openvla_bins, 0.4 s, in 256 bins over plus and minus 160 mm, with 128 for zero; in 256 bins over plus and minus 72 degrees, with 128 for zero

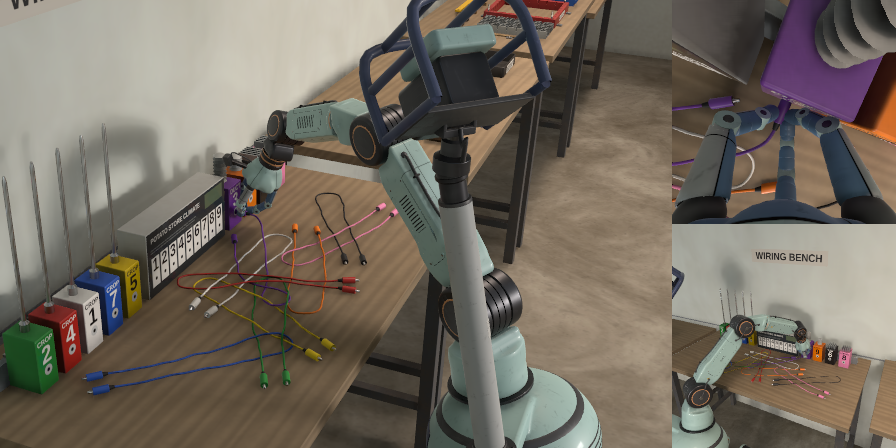R -217 -34 2207, -44 72 54, 45 -35 82, 5, tips 0 -15 145, 5 6 146, -4 7 142. Base. Camera 1005, 3 -89 -45

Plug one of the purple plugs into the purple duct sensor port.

131 129 127 128 128 128 1 128 110 140 147 140 151 113 139 145 128 128 128
